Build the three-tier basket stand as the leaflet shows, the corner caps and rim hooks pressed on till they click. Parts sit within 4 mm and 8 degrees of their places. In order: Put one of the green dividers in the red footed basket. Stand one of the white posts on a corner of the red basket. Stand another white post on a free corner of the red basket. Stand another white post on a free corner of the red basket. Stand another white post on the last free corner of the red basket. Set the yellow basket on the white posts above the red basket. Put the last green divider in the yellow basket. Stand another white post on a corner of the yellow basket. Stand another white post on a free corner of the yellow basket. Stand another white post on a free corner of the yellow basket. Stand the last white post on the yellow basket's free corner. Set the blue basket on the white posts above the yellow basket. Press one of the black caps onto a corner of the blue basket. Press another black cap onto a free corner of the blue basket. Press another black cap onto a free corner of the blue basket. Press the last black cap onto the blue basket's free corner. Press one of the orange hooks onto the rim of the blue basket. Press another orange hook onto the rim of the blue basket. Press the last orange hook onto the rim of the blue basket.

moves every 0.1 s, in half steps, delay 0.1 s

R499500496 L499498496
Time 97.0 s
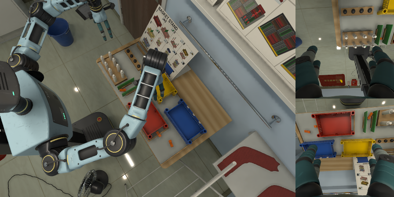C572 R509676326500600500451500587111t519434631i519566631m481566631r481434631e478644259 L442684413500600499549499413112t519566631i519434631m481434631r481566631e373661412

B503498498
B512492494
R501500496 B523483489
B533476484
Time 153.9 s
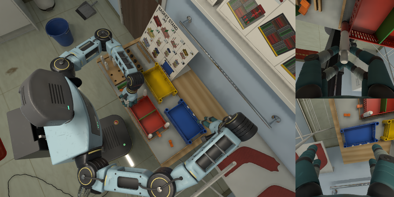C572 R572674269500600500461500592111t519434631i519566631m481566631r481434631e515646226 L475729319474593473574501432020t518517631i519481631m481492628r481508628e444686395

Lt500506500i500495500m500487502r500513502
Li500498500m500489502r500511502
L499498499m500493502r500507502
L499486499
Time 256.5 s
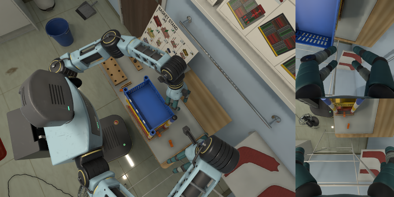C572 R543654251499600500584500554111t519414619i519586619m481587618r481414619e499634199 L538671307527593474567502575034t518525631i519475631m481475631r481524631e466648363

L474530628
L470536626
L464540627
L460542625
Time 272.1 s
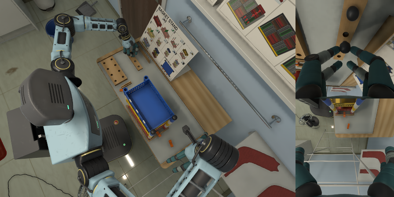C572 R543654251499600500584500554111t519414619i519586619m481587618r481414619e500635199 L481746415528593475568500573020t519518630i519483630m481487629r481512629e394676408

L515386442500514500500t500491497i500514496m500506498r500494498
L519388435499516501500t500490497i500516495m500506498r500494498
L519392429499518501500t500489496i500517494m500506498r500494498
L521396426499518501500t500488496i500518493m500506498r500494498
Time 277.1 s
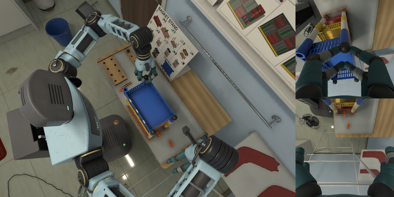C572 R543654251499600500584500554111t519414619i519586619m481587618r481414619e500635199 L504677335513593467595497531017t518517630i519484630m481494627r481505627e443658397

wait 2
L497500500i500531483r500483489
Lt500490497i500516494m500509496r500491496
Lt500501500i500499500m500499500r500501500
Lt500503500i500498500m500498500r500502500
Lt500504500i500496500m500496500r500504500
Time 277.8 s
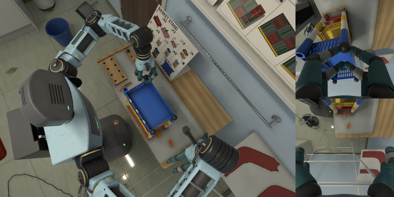C572 R543654251499600500584500554111t519414619i519586619m481587618r481414619e499635199 L504677335513593466595497531018t518517630i519483631m481494627r481505627e443658397

Lt500507500i500494500m500490502r500511502
Lt500507500i500493500m500487503r500514503
Lt500503500i500496500m500488503r500513503
Lm500491502r500509502
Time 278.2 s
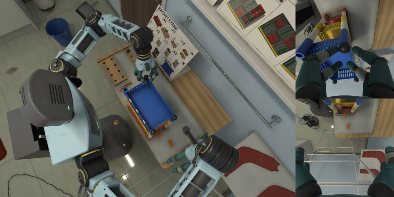C572 R543654251499600500584500554111t519414619i519586619m481587618r481414619e499635199 L504677335513593466595498531031t518524630i519477631m481485629r481514629e443658397

L497488500r500506501
L497472500t500499501m500497501
L493464507m500498501r500502501
L486466520
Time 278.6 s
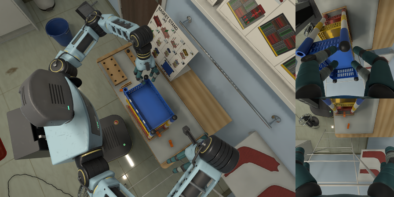C572 R543654251499600500584500554111t519414619i519586619m481587618r481414619e499635199 L504675335513593466595498531033t518525631i519476631m481477630r481523630e443658397

L477480547
L463494578
L454506600
L451514606
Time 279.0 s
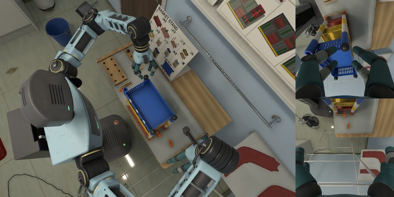C572 R543654250499600500584500554111t519414619i519586619m481587618r481414619e499635199 L501671340514593466595497531033t518524631i519476631m481476631r481524631e438657399

L456516591
L467516568
L480510541
L490504519
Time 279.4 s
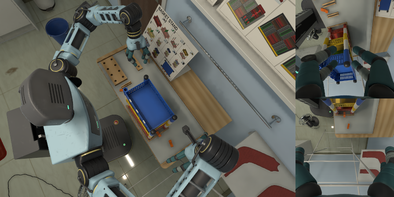C572 R543654251499600500584500554111t519414619i519586619m481587618r481414619e499635199 L493674359514593466595497531033t518524631i519476631m481476631r481524631e426662405

hold
L497500500501500501500
hold
hold
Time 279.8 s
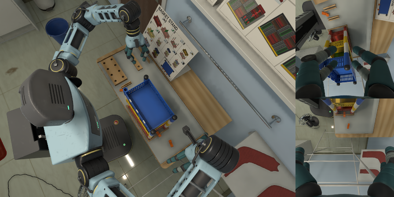C572 R543654251499600500584500554111t519414619i519586619m481587618r481414619e500635199 L492674361514593466595498531033t518524631i519476631m481476631r481524631e424662406

B498503494
B492511479
B486520461
B481527449
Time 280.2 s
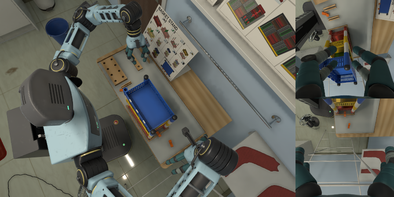C572 R541655248499600500585501552111t519414619i519586619m481587618r481414619e495635198 L493674360512593466596498529033t518524631i519476631m481476631r481524631e426662407

B480530445
B481527450
B487519464
B494509483
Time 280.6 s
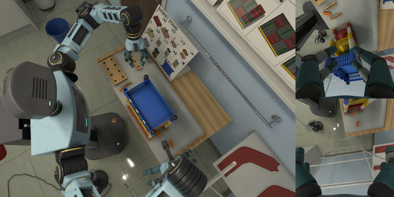C572 R521653238500600500592500539111t519414619i519586619m481587618r481414619e470635194 L491674356507593465599497514033t518524631i519476631m481476631r481524631e433662411

hold
hold
hold
hold
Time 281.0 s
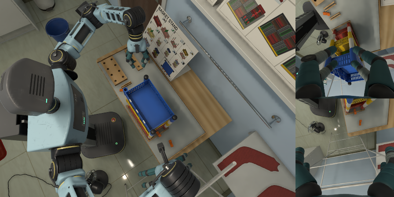C572 R520655236499600500593501536111t519414619i519586619m481587618r481414619e465635194 L493674354506593464599498511033t518524631i519476631m481476631r481524631e435662412

hold
hold
hold
hold
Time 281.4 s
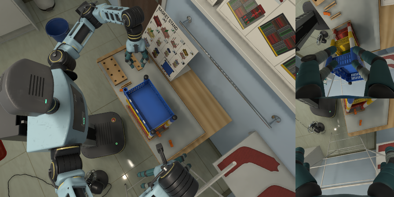C572 R518654236500600500593500536111t519414619i519586619m481587618r481414619e465635194 L491674355506593464599498511033t518524631i519476631m481476631r481524631e435662412

hold
hold
hold
hold
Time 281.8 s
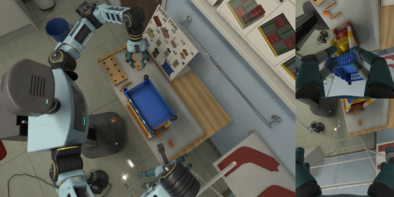C572 R519654236499600500593500536111t519414619i519586619m481587618r481414619e465635194 L492674354506593464599498511033t518524631i519476631m481476631r481524631e435662412

R497506500e503506503 L497506500e501508499
R500520500e503520503 L499520499e501520499
R499536499e503536503 L499536499e501536499
R497550500e503548500 L497550500e500550500
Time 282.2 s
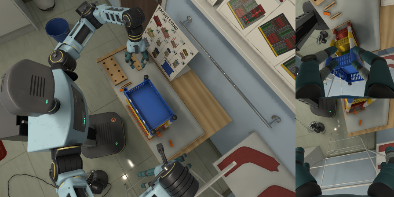C572 R519656236499600500593500536111t519414619i519586619m481587618r481414619e465636194 L492676354506593464599498511033t518524631i519476631m481476631r481524631e435663412

R497560500e501554496 L497560500e499554501
R497556500e501552499 L497556500e499552501
R497550500e501550501 L497550500e501550499
R496548499e503550503 L497548500e501550499
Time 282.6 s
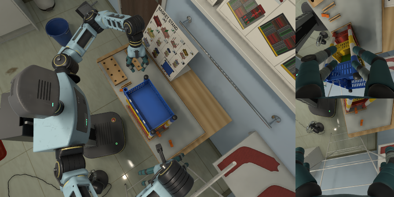C572 R519666236500600500593500536111t519414619i519586619m481587618r481414619e465645193 L492686354506593464599498511033t518524631i519476631m481476631r481524631e434672412

R497548500e501550501 L497550500e503552500
R497546500e503548503 L497546500e504548499
R497546500e501546504 L499544499e503548497
R497546500e501548504 L499544499e503548497
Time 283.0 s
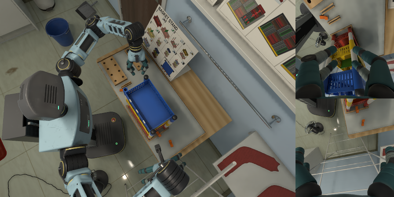C572 R519675236500600500593500536111t519414619i519586619m481587618r481414619e465654193 L492695354506593464599498511033t518524631i519476631m481476631r481524631e434681412

R497540500e502546507 L497540500e506548497
R497526500e502534507 L497528500e506536497
hold
hold
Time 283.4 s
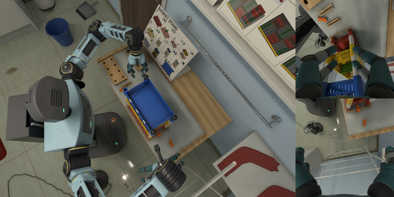C572 R519682236499600500593500536111t519414619i519586619m481587618r481414619e465662194 L492702354506593464599498511033t518524631i519476631m481476631r481524631e435690412

hold
hold
hold
L493508521500496500500t500501500i500499500m500499500r500501500
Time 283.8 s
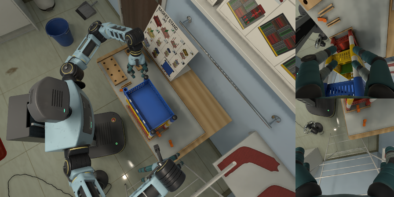C572 R519682236500600500593500536111t519414619i519586619m481587618r481414619e465663194 L492702354506593464599498511033t518524631i519476631m481476631r481524631e435690412

L487518545500492500500
L477534575501486501500
L471546594501480501500
L469554604501474501500
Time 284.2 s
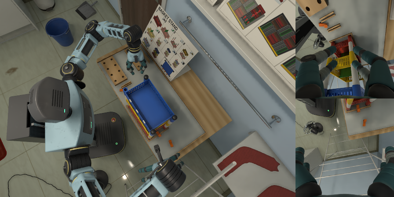C572 R519682236499600500593500536111t519414619i519586619m481587618r481414619e465663194 L490706363508593465599498517034t518525631i519475631m481475631r481525631e429692415

L469556607501470501500
L471558605501468501500
L471558605501466501500
L471560605501466501500
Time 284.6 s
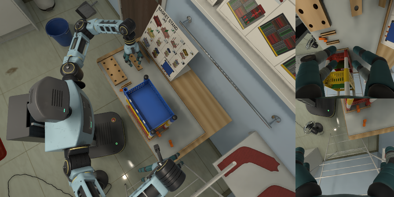C572 R519682236499600500593500536111t519414619i519586619m481587618r481414619e465663194 L485717383514593467594499535034t518525631i519475631m481475631r481525631e412696420

L471560605501466501500
L472562604501466501500
L471564602500466500500
L472566601500468500500
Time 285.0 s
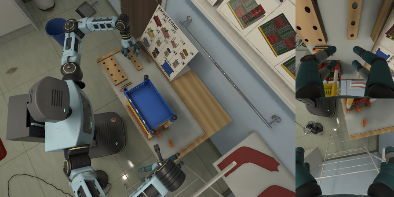C572 R519682236499600500593500536111t519414619i519586619m481587618r481414619e465663194 L480728402520593470584500554034t518525631i519475631m481475631r481525631e397697421

L471568600500470500500
L472572595500472500500
L476578585499474499500
L483578561499480499500
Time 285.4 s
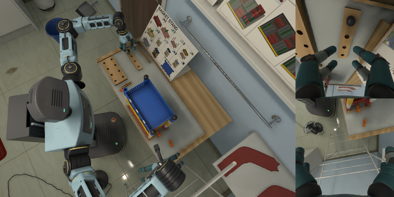C572 R519682236499600500593500536111t519414619i519586619m481587618r481414619e465663194 L476741420525593473573500569034t518525631i519475631m481475631r481525631e388696419

L488574536501488499500
L493560516501494499500
L496544504
L499526499
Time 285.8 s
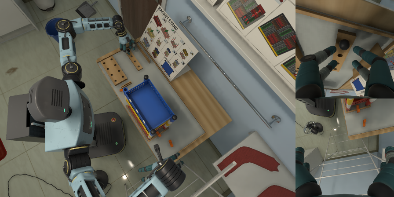C572 R519682236499600500593500536111t519414619i519586619m481587618r481414619e465663194 L474754427527593474567501574034t518525631i519475631m481475631r481525631e386696419

hold
hold
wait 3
L499498496
hold
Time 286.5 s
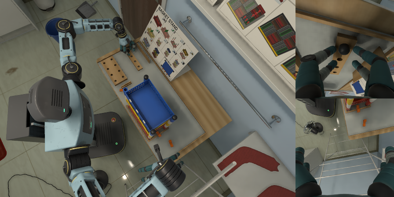C572 R519682236500600500593500536111t519414619i519586619m481587618r481414619e465663194 L474756427528593475567500574034t518525631i519475631m481475631r481525631e386696419

hold
hold
L500496497
Lt500493500i500505500m500506500r500494500
Lt500495500i500504500m500504500r500496500
